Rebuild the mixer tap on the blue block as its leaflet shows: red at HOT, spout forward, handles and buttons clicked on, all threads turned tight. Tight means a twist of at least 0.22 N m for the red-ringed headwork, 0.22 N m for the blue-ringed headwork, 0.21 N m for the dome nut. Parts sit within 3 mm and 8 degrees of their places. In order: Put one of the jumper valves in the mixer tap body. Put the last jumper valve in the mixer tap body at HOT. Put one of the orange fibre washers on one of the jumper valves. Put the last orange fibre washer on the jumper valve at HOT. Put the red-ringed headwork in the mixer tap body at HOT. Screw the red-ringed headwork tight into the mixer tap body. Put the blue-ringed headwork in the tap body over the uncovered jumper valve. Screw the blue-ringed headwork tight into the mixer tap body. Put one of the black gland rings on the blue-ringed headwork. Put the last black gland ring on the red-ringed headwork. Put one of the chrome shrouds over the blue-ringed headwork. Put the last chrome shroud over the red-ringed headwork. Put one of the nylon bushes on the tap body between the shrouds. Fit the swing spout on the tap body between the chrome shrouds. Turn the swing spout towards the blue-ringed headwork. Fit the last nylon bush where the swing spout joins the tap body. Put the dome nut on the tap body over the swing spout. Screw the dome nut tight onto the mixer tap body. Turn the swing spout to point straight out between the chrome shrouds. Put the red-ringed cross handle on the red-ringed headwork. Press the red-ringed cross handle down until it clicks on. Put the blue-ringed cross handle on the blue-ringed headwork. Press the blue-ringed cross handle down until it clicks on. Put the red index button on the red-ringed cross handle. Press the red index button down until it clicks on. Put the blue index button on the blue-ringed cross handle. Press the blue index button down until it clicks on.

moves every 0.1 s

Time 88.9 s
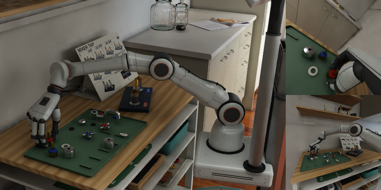C523 R404706607500600500450500413031t522540677i533593678m509591678r486557594l470555585e520635641

Rm501500500
Ri500495500
Ri500493500
Rt500504499i500497499m500498499
Rt500509498i500497499m499495499r500500497l500501498
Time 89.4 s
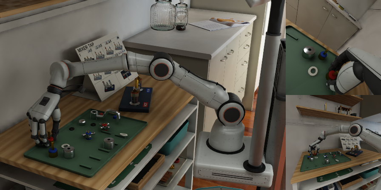C523 R405706607500600500450500413030t521538677i534588679m509590678r486557594l470555585e520635641

Ri500499499r500500496l501500496
R501498501i500497499r500500496l501501496
R501494501t501509499i499496499m500497499r500500496l501501496
R501490500t501510498i499495498r500500496l501501496
R501486500t501510498m500495498r500500496
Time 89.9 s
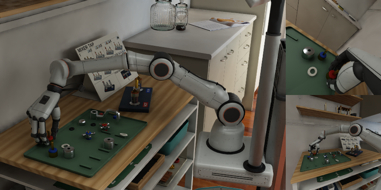C523 R404704607500600500450500413027t521540677i534589678m509589678r486557587l470557578e520635641

R501486500m500496498r500501496l500501497
R501490501m500495498r500501496l500501497
Rt502511498i499494499r499501496l500501497
Rt502512497m500494498r499501497l500501497
Rt502513497i499493498r499501497
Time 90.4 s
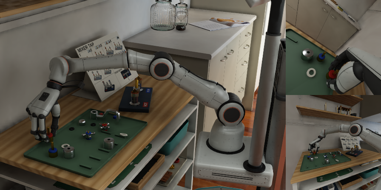C523 R404701607500600500450500413027t522541677i534589678m509589678r486558581l469558574e520635641

R502497501r500502498l500501498
R505489504
R510480510
R519474520500498500500r499502499
R527475528500497500500
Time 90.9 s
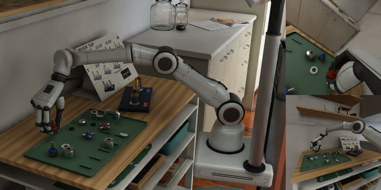C523 R410694614500600500452500412027t522541677i534589678m509589678r486560580l469559572e524629643

R533476533500496500500
R535478536500496499500
R536481537500496499500
R537483537500495499500
R537483537500495498500
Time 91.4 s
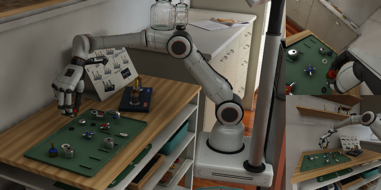C523 R428683634498600500459499409026t522541677i534589678m509589678r485561579l469559572e539614650

R537484538500495498500
R537486538500495498500
R538487539501495498500
R538488539501495498500
R538489539500495498500
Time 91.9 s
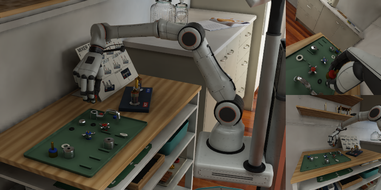C523 R447677655498600500467500406026t522541677i534589678m509589678r485561579l469559572e551607655

R539490539500495498500
R538491539500495498500
R537492539500495498500
R538493540501495498500
R539494540501495498500
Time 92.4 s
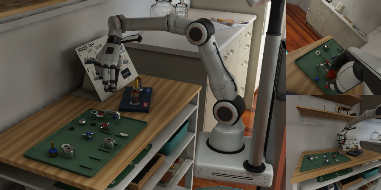C523 R467673677498600500476500403026t522541677i534589678m509589678r485561579l469559572e560603660

R538495539500495498500
R538497540500495498500
R538500539501495498500
R535504534501496498500
R530508530500497498500
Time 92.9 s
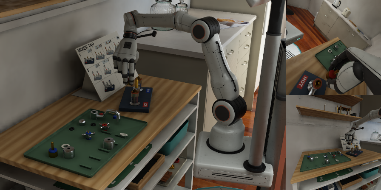C523 R486673698498600500484500401026t522541677i534589678m509589678r485561579l469559572e566602665

R520513520
R511516511
R505511504501499498500m500493497
hold
hold
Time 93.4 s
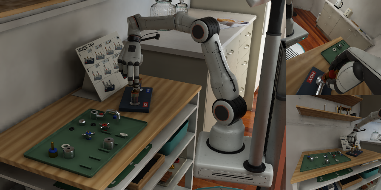C523 R490678703500600500485500401026t522540677i534589678m509589678r485561579l469559572e566603668

hold
hold
R500500499
hold
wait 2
R500503499
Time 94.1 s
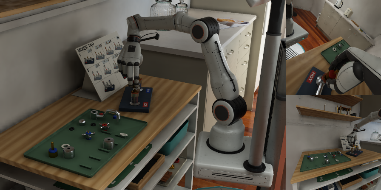C523 R490678703500600501485501401026t522540677i534589678m509588678r485561579l469559572e566603668

R500508499
R500510499
R500508500
R501507500
R501506500
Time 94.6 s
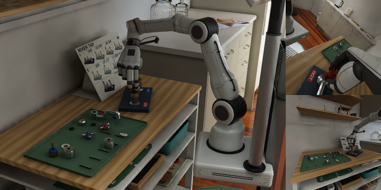C523 R489683702501600501485501401026t522540677i534589678m509588678r485561579l469559572e565603668

R501503499
hold
hold
R500500500500515500500t500516496i498493498m499493497
R500500500500531500500t500517495i498492498
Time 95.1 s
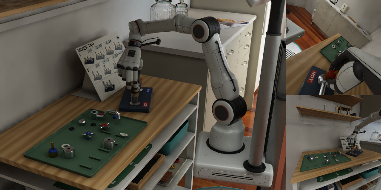C523 R489684703501600500470501405026t522540677i534588678m509588677r485561579l469559572e567603667

R501500500501539501500
R501500500501541501500
R501500500501544501500
R500499500501544501500
R501499500502543502500
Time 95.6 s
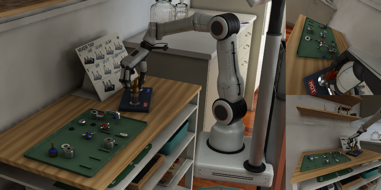C523 R489684703502600499411501455026t521539677i533587678m509587677r485561579l469559572e583595653

R501499500502540502500
R501499500502537501500
R501499500502533501500
R501500500502529500500
R501500500502526500500
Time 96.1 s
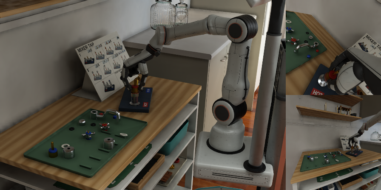C523 R489684703500600499401500517026t520540676i533587678m509588677r485561579l469559572e598594638

R501499500502524500500t503518496i499494498
R501499500502522500500
R501500500501521500500
R500500500501521500500
R500500500501520499500
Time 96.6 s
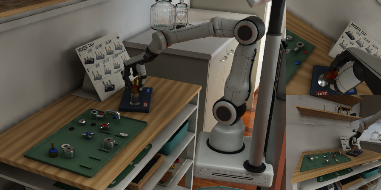C523 R489684703499600500417499556026t521540677i534588678m509588677r485561579l469559572e604595634

R500499500500521499500
R501500500500522499500
R501500500500524499500
R501500500500527499500
R500499500501531499500
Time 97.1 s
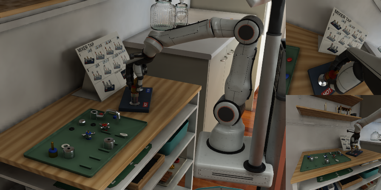C523 R489684702499600500450500587026t521541677i534588678m509588677r485561579l469559572e604594636

R500499500501535499500
R501499500500542499500
R501499500500546499500
R500499500500548499500
R500499500499548499500
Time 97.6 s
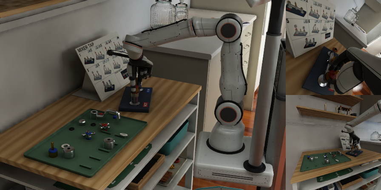C523 R490684702497600501529499596026t521541677i534588678m509588677r485561579l469559572e587594643

R501499500499548499500
R501499499499547498500
R500499499498545499500
R500499499498543499500
R501499499498540499500
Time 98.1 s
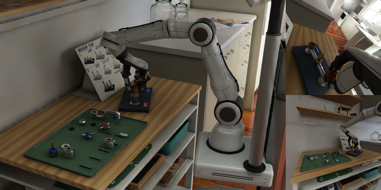C523 R490684702499600502591500542026t521541677i534588678m509589677r485561579l469559572e561601651

R501499499498533500500
R501499499498517500500
hold
hold
Rt502514496
R501499499t501506499i499497499m500497499
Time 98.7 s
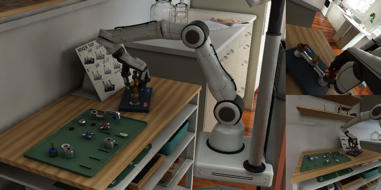C523 R490684702500600501598500521026t521540677i534588678m509588677r485561579l469559572e555605656

R501499499500498500500t500499500i500501500m500501500
R501499499500494500500t500499500
R501499499499482501500t500499500i500502500m500502500
R501499500499470501500t500498500i500502500m500502500
R501499500500462500500t500496500i500504500m500504500
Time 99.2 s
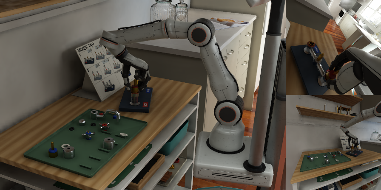C523 R490684702499600500586500552032t522537677i534591678m509591677r485561579l469559572e560602652

R501499500501458500500
R501499500501456501500t500499500i500503500m500503500r500499502l500499502
R501498500500454501500t500501500i500502500r501498506l500498505
R501498500500453500500t500502500r501498505l500498504
R501499500501452501500m500501501r501498509l501498507
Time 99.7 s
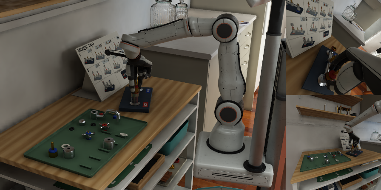C523 R489684702500600500518500598037t522536677i534595678m509595677r486559585l469557577e583595644

R501499500500452502500r500499507l501500505
R501498500500453502500m500501500r499499506l501500504
R501498501501460501500r499500503l500500502
R501499500501466501500r500500503l500500502
R500499500500470502500r500500502l500500502
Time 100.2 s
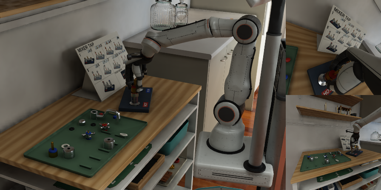C523 R489684702501600500443500583037t522537677i534595678m509596678r486557593l469557583e603594637

R501499501500474502500l501499502
R501499501500477501500
R500499501500478501500
R500499501499479501500
R500499501499480501500
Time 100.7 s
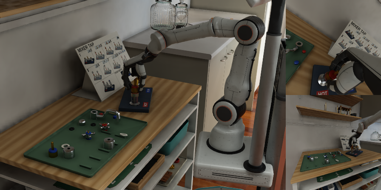C523 R489684703501600501414500552037t522537677i534596678m509596678r486557594l470556584e604594635

R500499501499479501500
R500500500499479501500
R500500500499478501500
R500499500499476501500
R500499501499473501500
